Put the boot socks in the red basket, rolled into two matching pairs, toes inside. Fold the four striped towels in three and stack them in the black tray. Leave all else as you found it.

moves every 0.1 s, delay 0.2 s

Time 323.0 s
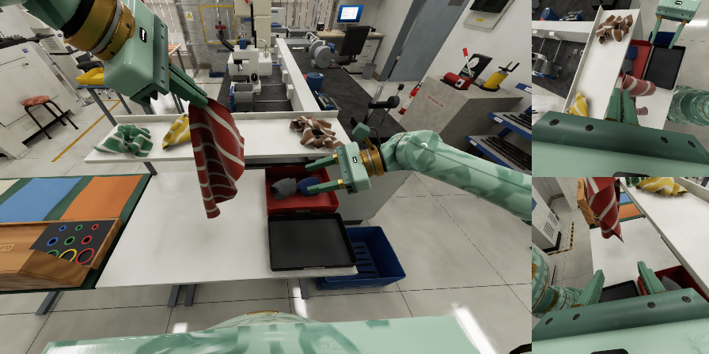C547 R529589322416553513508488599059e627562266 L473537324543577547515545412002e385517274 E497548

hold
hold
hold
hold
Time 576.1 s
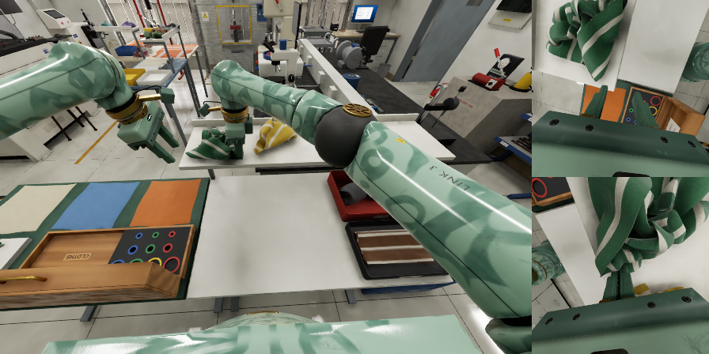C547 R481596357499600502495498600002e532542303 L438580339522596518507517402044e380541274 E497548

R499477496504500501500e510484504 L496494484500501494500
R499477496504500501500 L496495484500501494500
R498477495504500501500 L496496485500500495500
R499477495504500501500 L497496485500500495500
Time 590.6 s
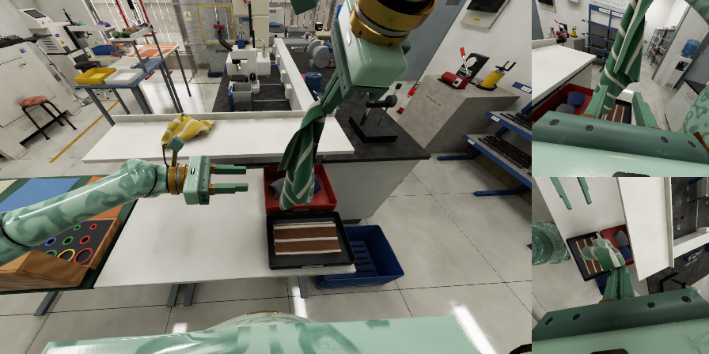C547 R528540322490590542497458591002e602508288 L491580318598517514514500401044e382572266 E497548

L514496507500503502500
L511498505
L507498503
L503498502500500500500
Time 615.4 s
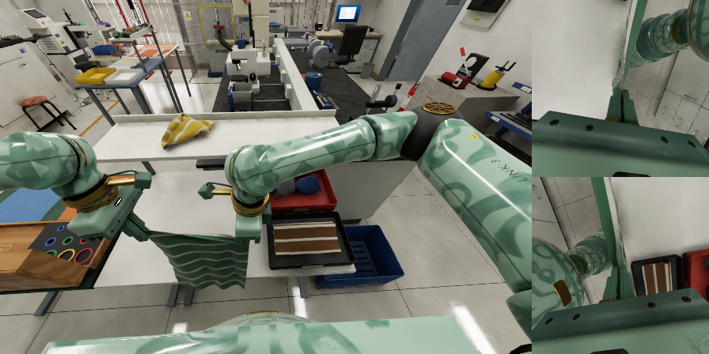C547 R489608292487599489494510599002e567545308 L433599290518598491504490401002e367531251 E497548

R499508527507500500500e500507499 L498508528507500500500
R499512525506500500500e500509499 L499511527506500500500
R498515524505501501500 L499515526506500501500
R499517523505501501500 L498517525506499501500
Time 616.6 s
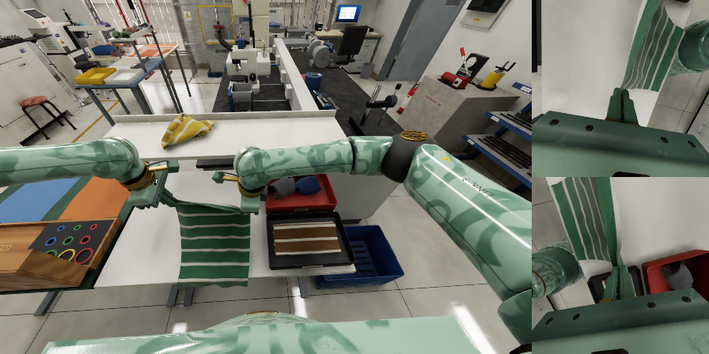C547 R487626324486598513496486599002e564559307 L431618325516598514506514401002e376538269 E497548

R499522518506500501500 L499523519506499500500
R499522518506500500500 L499523519506499500500
R499522518505500500500 L499523519506500500500
R498521517505500501500 L500522519505500500500
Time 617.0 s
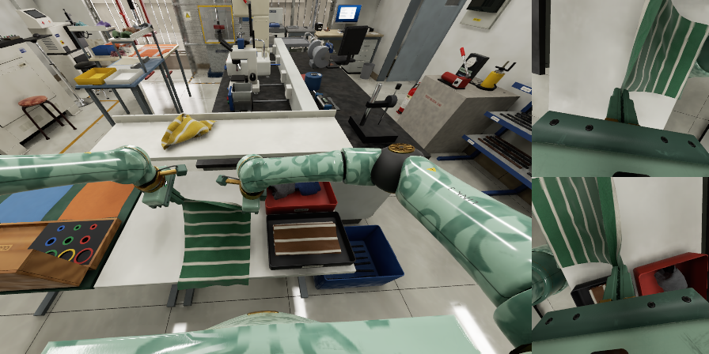C547 R487634331486597520497480598002e563563305 L431626332516596521506520402002e378542272 E497548

R499521518506501501500 L500522519505499501500
R499521517506501500500 L500522518506499501500
R499520516505500500500 L499522517506500500500
R499520515505500501500 L499522517505500500500
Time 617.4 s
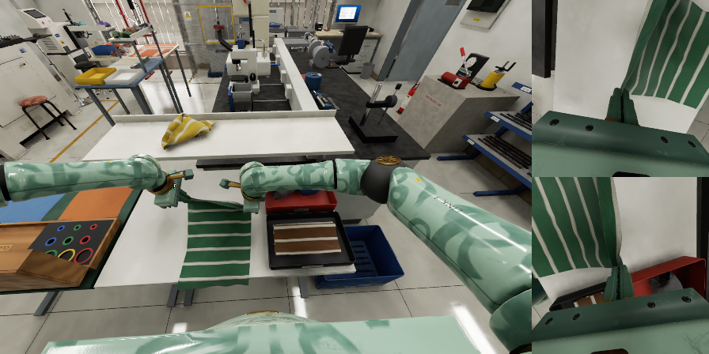C547 R486644339485595527497473596002e560569303 L431636340515595528507527404002e382548276 E497548

R499520514505501501500 L499522517505500500500
R499520513505501500500 L500522516505499501500
R499519512504500500500 L499522515504499501500
R499518512504500500500 L499521515504500500500
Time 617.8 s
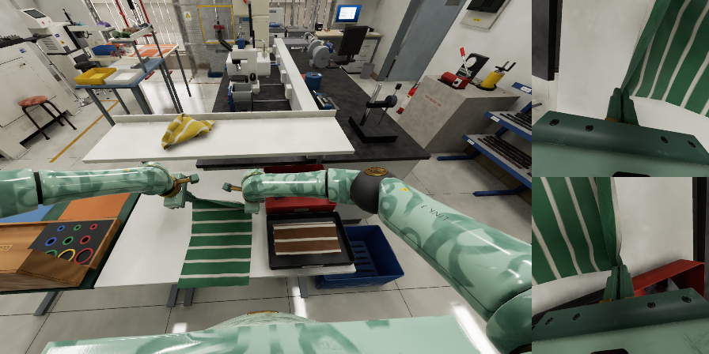C547 R486652345485593533498466594002e556574301 L430646347515593534507533406002e386555280 E497548

R500518512505500500500 L499521514504500500500e513514507
R499516512505500501500 L500520513504499500500e514514507
R499514511504501501500 L499519513504499501500e515515506
R499512510503501500500 L499518512504500501500e515515505
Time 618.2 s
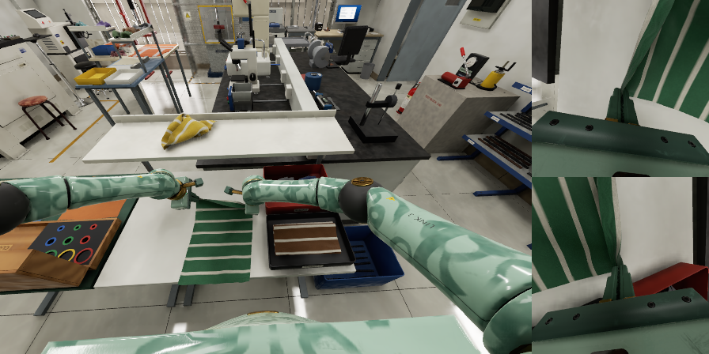C547 R486660350486591538498461592002e551579298 L430655354514591539508538408002e392561283 E497548

R499512508503500500500 L500518511503500500500
R500511508503500500500 L500517510503500500500
R500507506 L499512508
R500504503 L499507505
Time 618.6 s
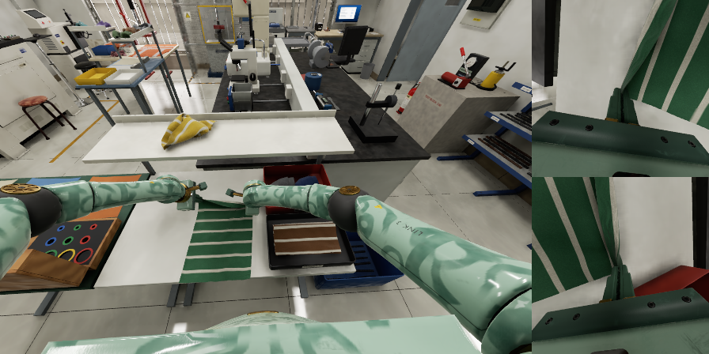C547 R485667355486589542498457590002e545582295 L430663359514589543508543410002e399568285 E497548

R500501501501500500500 L500503502501500500500
hold
hold
hold
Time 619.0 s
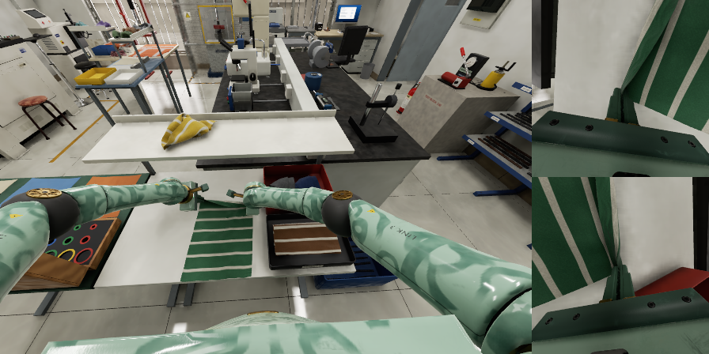C547 R485669357486589544498455589002e542583293 L430667362514588545508545411002e402571286 E497548

hold
R500500500500500500512 L500499500500499500512
hold
R500499500
hold
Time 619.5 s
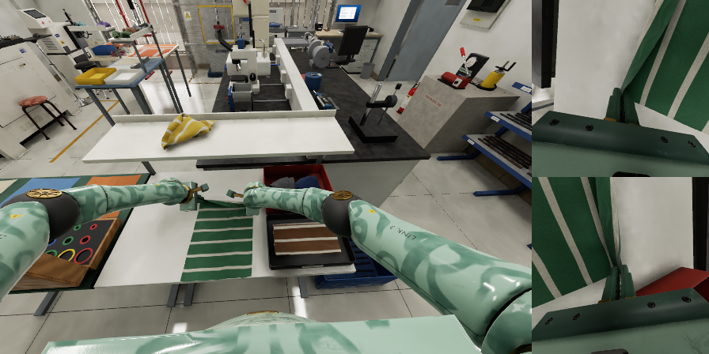C547 R485669357486589544498455589015e542583293 L429667362513588545509545411014e402571286 E497548

R500499500501500500514 L500500499500501500514
R500500503
R500500506
R499499508 L500499500
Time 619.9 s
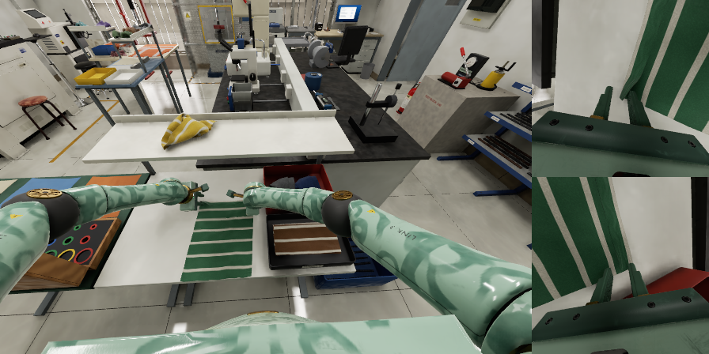C547 R485669357486588545498455589028e542583293 L430667362514588545508545411028e402571286 E497548

R499498510 L500498500
R499498511 L500497500
R500498511 L500497499500500500503
hold
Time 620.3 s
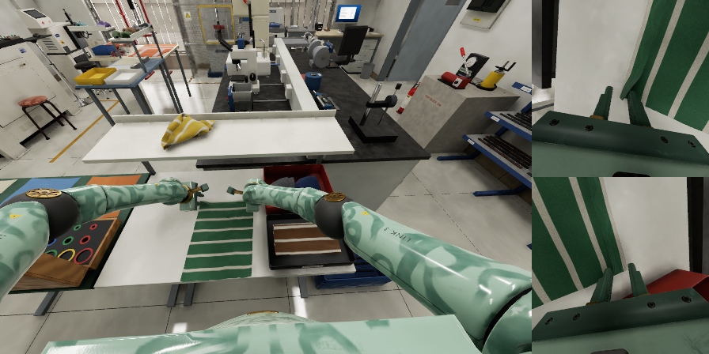C547 R485669361486588545498455589028e537583292 L430667362514588545508545411028e402571286 E497548

R500499502
hold
hold
hold
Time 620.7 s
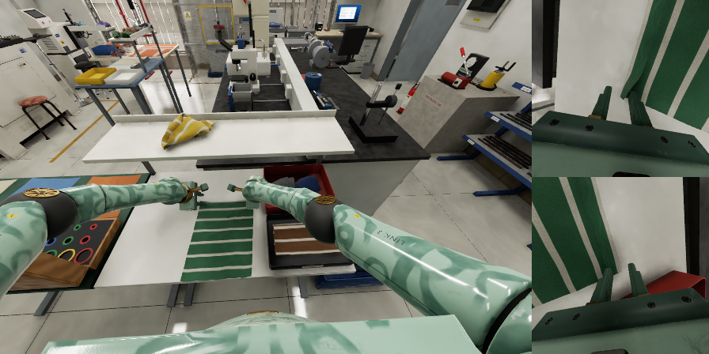C547 R485668363486588545498455589028e532582290 L429667362514588545508545411031e402571286 E497548

hold
R500499499500501500500 L500500501501499501500
R500499498500501498500 L500501501501499502500
R500498496501501496500 L500502501501499503500
R500498494502501495500 L500503502501499504500
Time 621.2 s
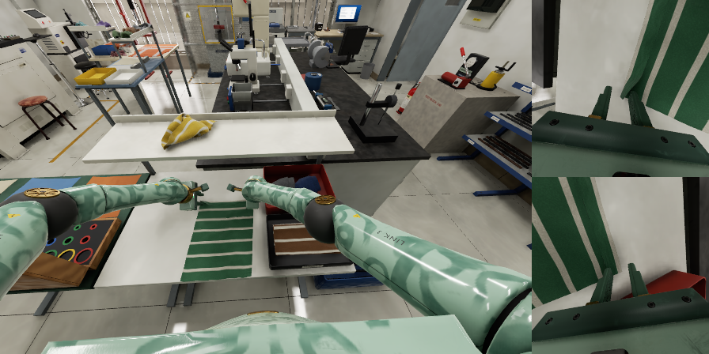C547 R485668363487588545498455589028e531582290 L429667362512588546508545411031e402571286 E497548

R502498494502501496500 L500503504501499504500
R501499493501501497500 L501502505
R501500493 L500501505
R500500493 L500501505500500501500
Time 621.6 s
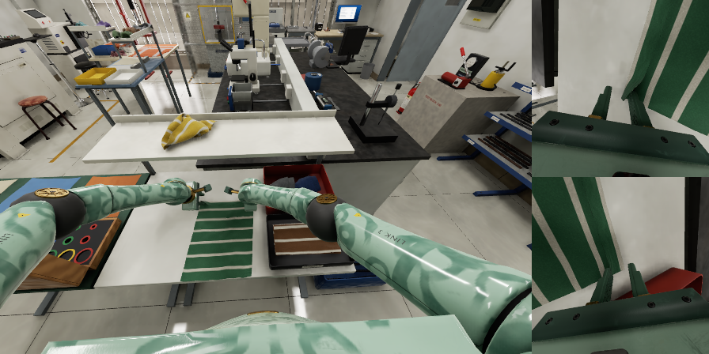C547 R485668361492588547497453588028e533582291 L429668363508588547507547412031e404572287 E497548

R501501494 L500501505
R501501495 L500501505
R500502496 L500500506
R500503497 L500500506
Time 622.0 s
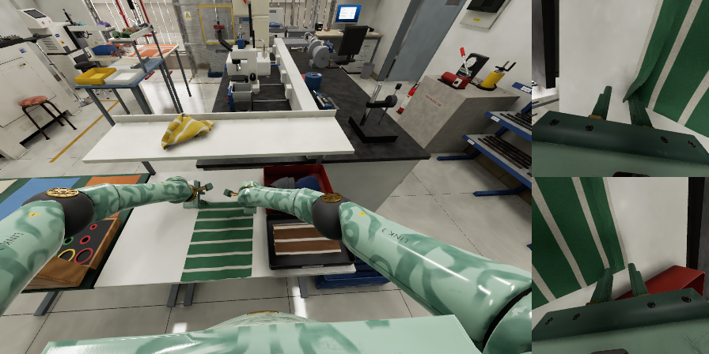C547 R485668358493588547497453588028e536583292 L429669366507588547506547412031e407573288 E497548

R500504497 L499500506
R500503498 L500499506
R500502499 L500499505
R500501499
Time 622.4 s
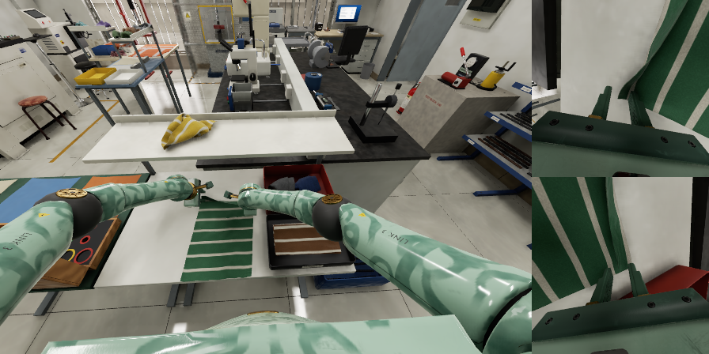C547 R485670357493588547497453588028e536583291 L429669368507588547506547412031e410575288 E497548

L500500501
hold
R501500500
hold
